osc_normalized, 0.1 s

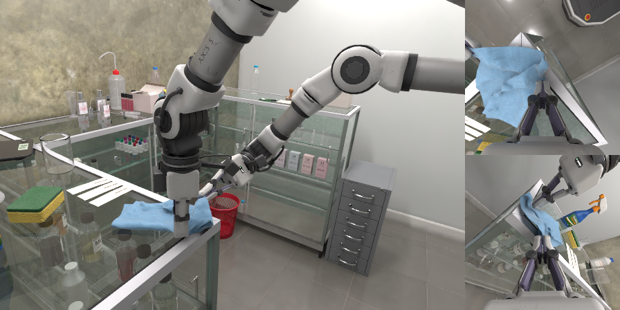R 665 34 1021, 5 97 -24, 54 17 82, 2. L 619 150 1016, 3 -2 -100, -82 57 -3, 0. Camera 275 469 1346, 55 -75 -36, -79 -61 5

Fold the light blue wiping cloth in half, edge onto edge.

[0.000, 0.001, 0.000, 0.000, 0.000, 0.000, 1.00, -0.006, 0.015, 0.000, 0.000, 0.005, -0.002, 0.99]
